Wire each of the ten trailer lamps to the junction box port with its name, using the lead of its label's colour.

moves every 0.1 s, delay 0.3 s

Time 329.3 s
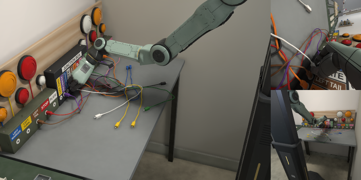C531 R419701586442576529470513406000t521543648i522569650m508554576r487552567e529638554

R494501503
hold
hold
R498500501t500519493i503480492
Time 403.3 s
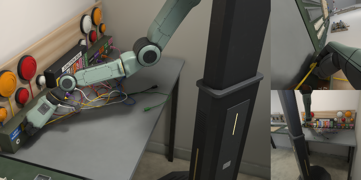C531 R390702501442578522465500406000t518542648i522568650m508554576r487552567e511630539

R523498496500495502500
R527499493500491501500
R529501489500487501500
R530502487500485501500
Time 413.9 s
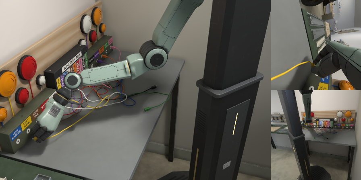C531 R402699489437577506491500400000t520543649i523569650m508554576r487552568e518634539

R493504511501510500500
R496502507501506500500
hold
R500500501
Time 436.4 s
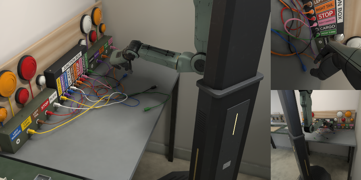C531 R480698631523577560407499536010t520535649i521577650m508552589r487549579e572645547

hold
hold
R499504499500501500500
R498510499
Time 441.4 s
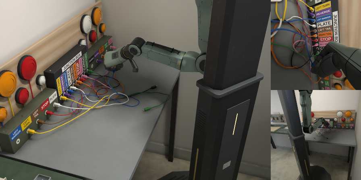C531 R468691615495576564400500493000t519544648i521571650m508554576r487551568e577645545

R488498471500481500500
R490499470499481500500
R492499469499480500500
R495500468499480500500
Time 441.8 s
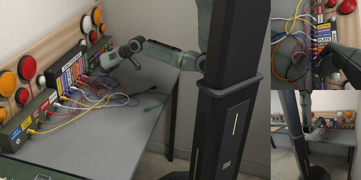C531 R460689604477576561406500465000t519544648i521571650m508554576r487551568e577645545

R497499467499481500500
R498499467499481500500
R500499466499481500500
R502500466499481499500
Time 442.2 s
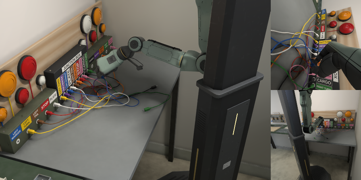C531 R456688590461576552420500439000t519544648i521571650m508554576r487551568e577645545

R504501464499480499500
R504501464499480500500
R502502465499481500500
R499502466500481499500
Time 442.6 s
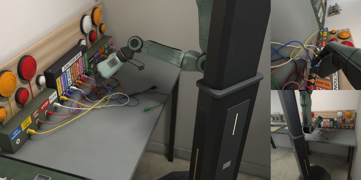C531 R455687575448576539440500420000t519544648i521571650m508554576r487551568e578644546

R495503468500481499500
R492503469499481500500
R491503469499480500500
R491502469499480499500t504519494
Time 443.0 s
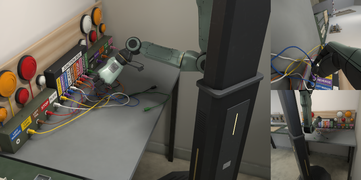C531 R454688559439576523466501406000t519544648i521571650m508554576r487551568e577645547

R491502469499481499500
R491502469499481499500
R489502468500482499500
R487502466500484500500
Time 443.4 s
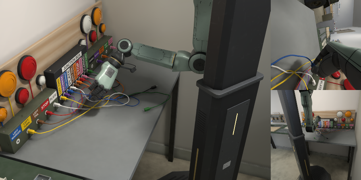C531 R450689545435576504494500400000t520544648i521570650m508554576r487551568e568646551

R486502464499486500500
R484502463499488499500
R482502461500490499500
R481502461500491500500
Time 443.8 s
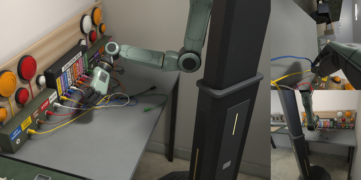C531 R445690530437576487520501402000t520544649i521570650m508554576r487551568e556645553

R481502460499491500500
R481502460499491500500
R481501463500493500500
R482500465500495500500
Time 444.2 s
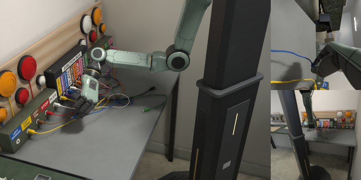C531 R437691512440577477536501407000t520544649i521570650m508554576r487551568e542644552

R482498469500497500500
R483497472
R484497475
R484497476499502500500
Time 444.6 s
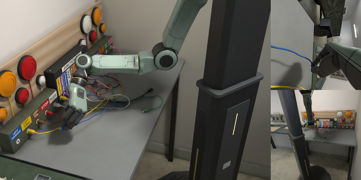C531 R428692496443577471546500411000t520544649i521570650m508554576r487551568e528639548

R483496476
R483495476500502501500
R484496476500503501500
R484496476500503500500
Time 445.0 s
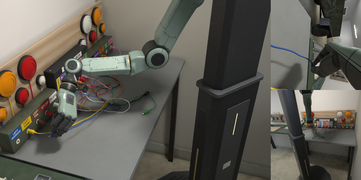C531 R420690484443577471546500411000t520544649i521570650m508554576r487551568e519635543

R484495476500502500500
R484496477500502500500
R486497479499502500500
R488497482
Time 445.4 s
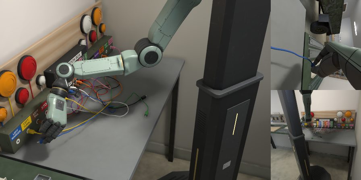C531 R412689474442577473543500409000t520544649i521570650m508554576r487551568e511630538

R492497487500501501500
R495498493
R498499497500501500500
hold
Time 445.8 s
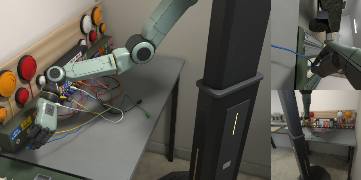C531 R405688465441577474540500409000t520544649i521570650m508554576r487551568e503624532

hold
hold
hold
hold
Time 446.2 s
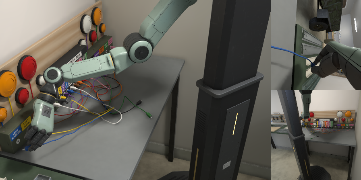C531 R404687463441577475539500408000t520544649i521570650m508554576r487551568e501622531

R499501502500502500500
R497503504500505500500
R495505507500509500500
R493507510500512500500
R490509513500515500500
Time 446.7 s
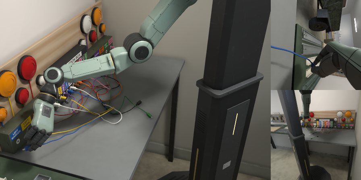C531 R403687463440577476538500408000t520544649i521570650m508554576r487551568e502622531

R489510515500518501500
R489510515500519501500
R489509514500519500500
R490508514500519500500
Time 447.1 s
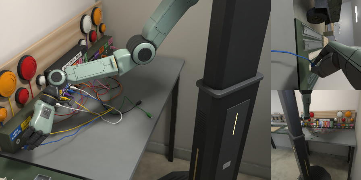C531 R400691468438577486521500402000t520544649i521570650m508554576r487551568e505625532

R492507514500519501500
R493506513500518501500
R494506512500516500500
R493507510500513500500
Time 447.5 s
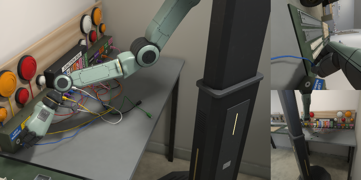C531 R395695475436577504493500400000t520544649i521570650m508554576r487551568e509628532

R492509507500509501500
R493508505
R495507503501502500500
R497504502
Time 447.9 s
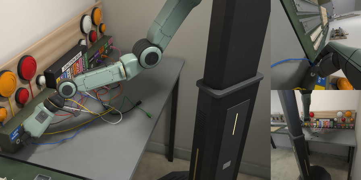C531 R393698481439577519469499405000t520544649i521570650m508554576r487551568e510628531

hold
hold
hold
R497500501500499500500
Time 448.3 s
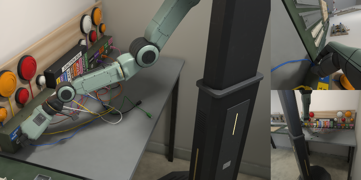C531 R390701483440577522465500406000t520544649i521570650m508554576r487551568e508626530

R495500502
R493500502
R493500502
R494499501
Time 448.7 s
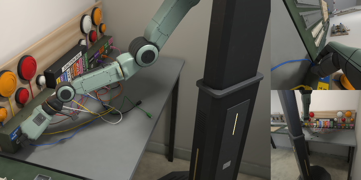C531 R390701483440577522466500406000t520544649i521570650m508554576r487551568e507626530

R496500501
R496500502
R495500502t502518493i503483494
R494500502
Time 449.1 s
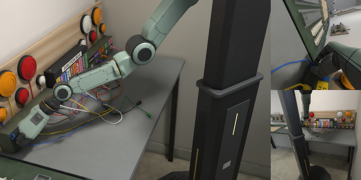C531 R387701484440577522466500406000t520543649i521570650m508554576r487551568e504624530

hold
hold
hold
R496501502t501523492i503479492
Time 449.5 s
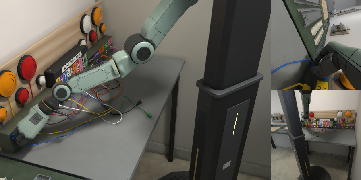C531 R387701484440577522466500406000t521543648i522570650m508554576r487551568e503623530

R495501502t502524491i504478491
R494501503i504478491
R493500504
R493500503
R492500503
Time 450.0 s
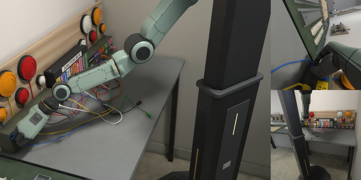C531 R386701484440577522466500406000t521544648i523570650m508554576r487551568e502622529

R491500504
R491500504
R492500504
R493500504
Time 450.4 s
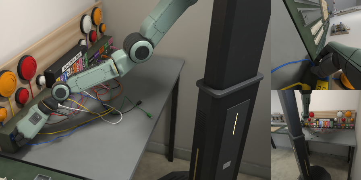C531 R386701485440577522466500406000t521544648i522570649m508554576r487551568e501621529

hold
hold
R498500501t501522492i503480492
R502500499t501516495i502485495
R502499499t500506498i500495498
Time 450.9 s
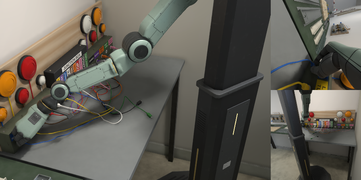C531 R385701485440577522466500406000t521543648i522570649m508554576r487551568e500621529

Rt501500500i499500500
R501498500t501499500
R501497500i501500500
R502495500t500499500
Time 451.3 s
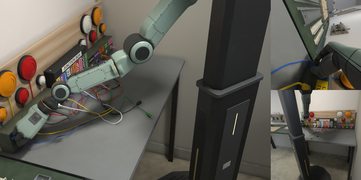C531 R386701485440577522466500406000t521543648i522571650m508554576r487551568e502622530

R502493500i500500499
R503492500i500500499
R506492499t500498500i500501500m500499502r500499502
R512489497t499495500i499505501m500501504r500498506
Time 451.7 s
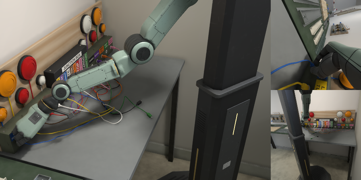C531 R386700485440577522466500406003t521541649i522572650m508554576r487551568e503623530

R519486497500501500500t499495500m500500506r500499506
R527486502500505500500m500499509r500499507
R532488508500508500500t499498500i499501500r500499506
R534493516500512500500m500500503r500499505
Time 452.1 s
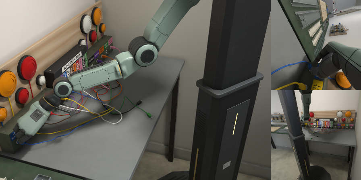C531 R389696484440577522466500406006t521539649i522574650m508554578r487550570e508627531

R535497523500516500500m500500503
R534500527501518500500
R532501529501519500500
R530501531501520500500m499500502
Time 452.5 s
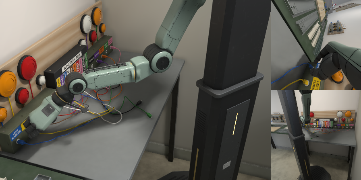C531 R402691487443577528456500410010t520535649i521577650m508553586r487549578e523636534

R530501531501520500500
R529501531501519500500
R529501530501519500500
R528501531501519500500
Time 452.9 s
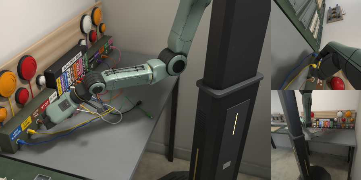C531 R417691499453577543433500426011t520535649i521577650m508553589r487549579e539642539

R528501531501519500500
R529501531501519500500
R528501531501519500500
R528501532501520500500
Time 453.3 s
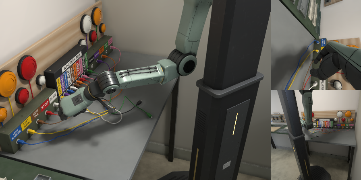C531 R431691513466577554415500448011t520535649i521577650m507553590r487549579e549644544

R528501532501520499500
R528501531501519499500
R528500532501519499500
R529501532501519499500
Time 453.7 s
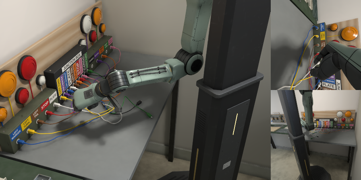C531 R445691527483577562403499474011t520535649i521577650m507553590r487549579e556645548

R529501532501519500500
R528501532501519500500
R529502532500519499500
R532504530500518499500
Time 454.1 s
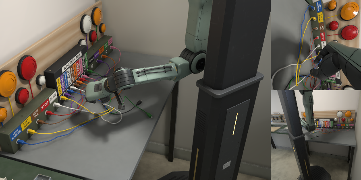C531 R459691540501577564400500502011t520535649i521577650m507553590r487549579e562646551

R536506527501517499500
R541508524501517499500
R544510522501516499500
R542511519501514499500
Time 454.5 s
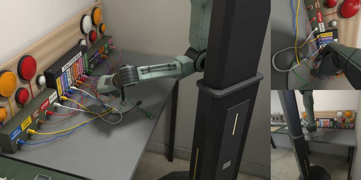C531 R473691553518578560404499529011t520535649i521577650m507553590r487549579e568646555

R537510516501512499500
R526507511500509499500
R516505507500506499500
R508503503
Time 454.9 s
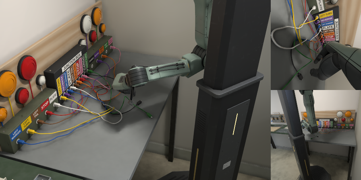C531 R492695562532577555414499551011t520535649i521577650m507553590r487549579e577645560

hold
hold
hold
R500505499
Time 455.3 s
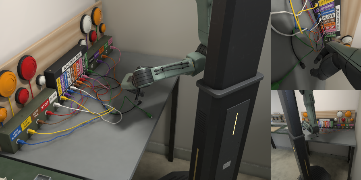C531 R501697565537577552419500559011t520535649i521577650m507553590r487549579e581644562

R500511499500499500500
R500518498500498500500
R501522497500497500500
R501519498
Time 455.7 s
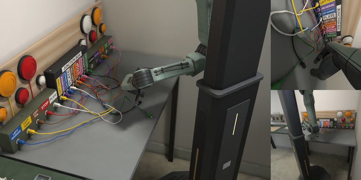C531 R501699565538577552419500558011t520535649i521577650m507553590r487549579e581644562

R500514499
R500509500
R500506500
hold
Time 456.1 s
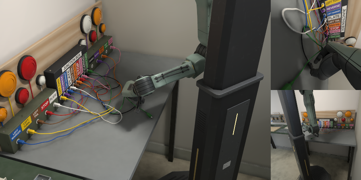C531 R501707564536576554417500556011t520535649i521577650m507553590r487549579e580644562

hold
Rt500502500i500498500
Rt500505500i501495500
hold
Rt499505500i500495500
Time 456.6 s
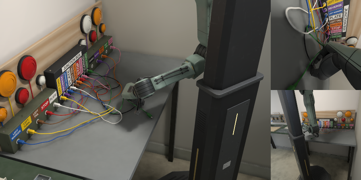C531 R501709564536577553417500556011t520535649i521577650m507553590r487549579e580644562

Rt500504500i500495500
Rt500504500i500495500
Rt501504499i501495499m500500499
R500501500t501512496i502488496m501499497r500500497
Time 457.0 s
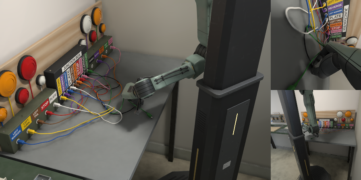C531 R501709564536577553417500556003t519540649i521572650m507553590r487549579e580644562

Rt502519494i503481493m501500496r500500496
Rt502520494i503481493m500500496
Rm500500496r500500497
Rm500500496r500500497
Rm500500496r500500497
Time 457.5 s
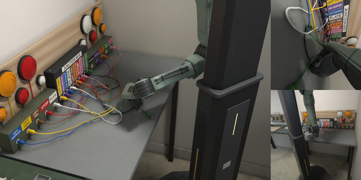C531 R501709564536577553417500556000t519542649i521570650m508553587r487549577e580644562

R500501500m500500496r500501497
Rm500500496r500501497
R501498501
R501493502m500500497r500501497
